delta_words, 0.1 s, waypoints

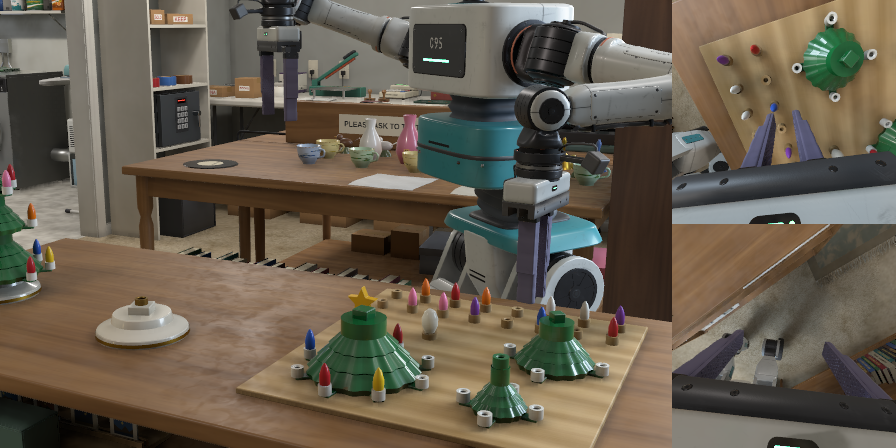R -114 171 1728, 0 100 0, -38 0 93, 128. L 278 370 1173, -1 100 0, -57 -1 -82, 28. Base. Camera 1203, 0 23 97, 100 0 0

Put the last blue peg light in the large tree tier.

R right 0 L right 12 down 4 away 4 tipaway 0 B500500500
